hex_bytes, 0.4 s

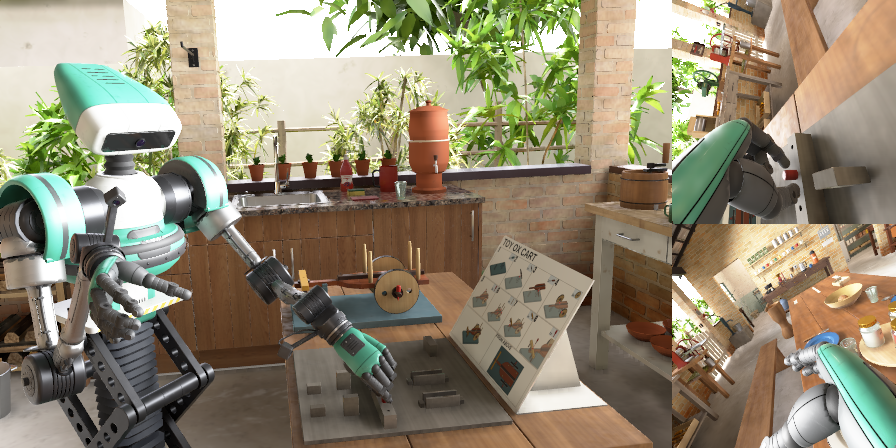R -251 252 769, 89 34 -30, -29 -8 -95, 96, tips 15 -12 123, 21 106 124, 4 106 125, -13 107 122, -28 104 102. L 70 548 1061, 49 85 20, -46 5 89, 10, tips 15 -29 124, 15 -65 126, 6 -44 74, -10 -40 66, -21 -39 60. Base. Camera 603, -1 19 98, 100 4 0

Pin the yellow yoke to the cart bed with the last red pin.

8008008008008008000008008008008008008008008008008008008008008008008027FB805800800800FE08017AF7FF803860801800800800800800800800800800800800800
